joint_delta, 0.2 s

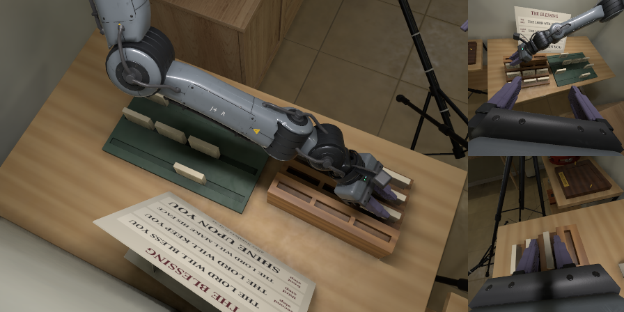R joints 20 20 -45 69 -4 -25 -145, 611 -122 145, 71 25 -66, 34 -94 1, 32. L joints 60 57 -72 108 -52 20 -131, 438 115 407, -5 -78 -63, -100 2 5, 94. Torso joints 757. Base. Camera 587 -453 998, -30 19 -94, 66 75 -6

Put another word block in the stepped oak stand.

R440548499610523463503500 B500500500
